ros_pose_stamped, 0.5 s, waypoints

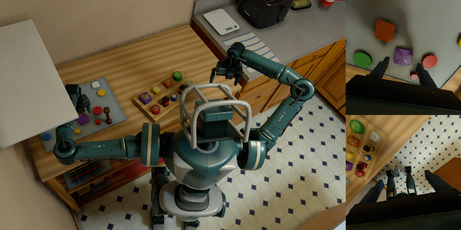R 386 -123 291, 1 0 -100, 0 -100 0, 110. L 298 572 65, 1 0 -100, 62 -79 1, 72. Base. Camera -431 215 1299, 52 -8 -85, 0 -100 10
right_pose: {position: {x: 0.3862, y: -0.1235, z: 0.2914}, orientation: {x: 1.000, y: 0.000, z: 0.004, w: 0.002}}
right_gripper: {position: 0.1100}
left_pose: {position: {x: 0.2981, y: 0.5723, z: 0.0650}, orientation: {x: 0.945, y: 0.328, z: 0.007, w: 0.002}}
left_gripper: {position: 0.0721}
base: {forward: 0.0000, left: 0.0000, turn_left: 0.000}

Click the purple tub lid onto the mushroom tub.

right_pose: {position: {x: 0.3865, y: -0.1233, z: 0.2913}, orientation: {x: 1.000, y: 0.000, z: 0.000, w: -0.001}}
left_pose: {position: {x: 0.2995, y: 0.5729, z: 0.0365}, orientation: {x: 0.944, y: 0.330, z: 0.005, w: 0.001}}
left_gripper: {position: 0.0681}
base: {forward: 0.0000, left: 0.0001, turn_left: 0.000}
